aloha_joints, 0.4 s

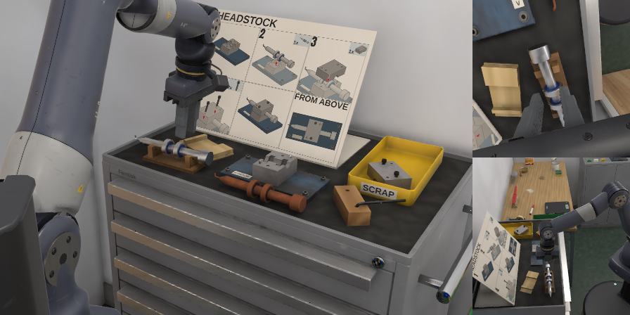R joints 29 38 68 9 71 97, 536 -227 86, 12 11 -99, -77 63 -2, 25. Torso joints 531. Base. Camera -567 -170 526, 90 -13 -42, -14 -99 2
[0.511, 0.667, 1.192, 0.164, 1.240, 1.694, 0.23, 0.531, 0.000, 0.000, 0.000]

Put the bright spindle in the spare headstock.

[0.517, 0.682, 1.209, 0.166, 1.210, 1.678, 0.23, 0.531, 0.000, 0.000, 0.000]
